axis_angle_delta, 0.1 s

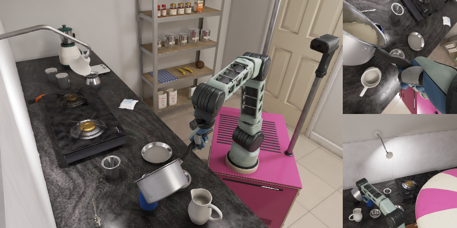R 756 -290 268, 32 45 -83, -52 -65 -55, 0, tips 35 68 64, 15 21 65, 5 33 53, -9 31 50, -18 30 47. Camera 1403 -271 859, -81 -17 -56, -23 97 3

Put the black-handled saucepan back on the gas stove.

position: -0.2 -0.3 -0.1; rotation: 0.21 -0.90 0.38 1.4; gripper: 0.0; thumb: 0.0 0.1 -0.1; index: 0.0 -0.1 -0.2; middle: 0.0 0.2 -0.2; ring: 0.0 0.3 -0.5; little: 0.1 0.3 -0.6
